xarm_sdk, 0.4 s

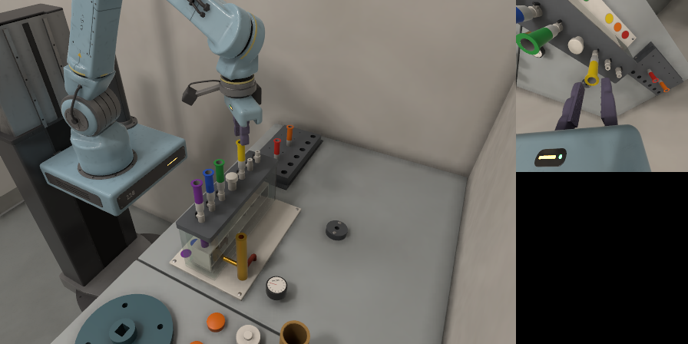R 520 0 1074, 0 0 -100, -76 65 0, 27. Camera 857 -538 1464, -38 69 -62, 88 48 0
arm.set_servo_cartesian([520.0, -0.3, 1074.3, -179.9, 0.2, -130.3])
arm.set_gripper_position(317)

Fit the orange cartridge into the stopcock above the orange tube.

arm.set_servo_cartesian([515.4, 54.0, 1075.8, -179.9, 0.0, -130.3])
